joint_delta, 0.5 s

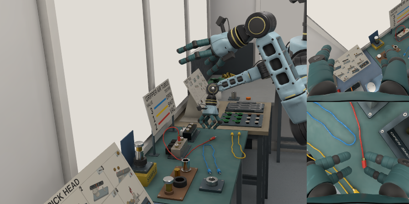R joints 47 49 -65 75 -93 66 -126, 507 -256 66, 3 36 -93, 79 -58 -20, 24, tips 19 -20 109, 19 20 109, -19 21 109, -19 -21 109. L joints -7 63 68 122 -87 92 -117, 394 439 559, 85 -21 -48, -43 -80 -41, 112, tips 19 66 131, 19 -66 131, -19 -66 131, -19 66 131. Torso joints 803. Base. Camera 147 1458 737, 35 -90 -27, -94 -34 -7

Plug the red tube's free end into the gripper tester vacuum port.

R553465414527332566552501t500500500i500500500m500500500r500500500 B500500500
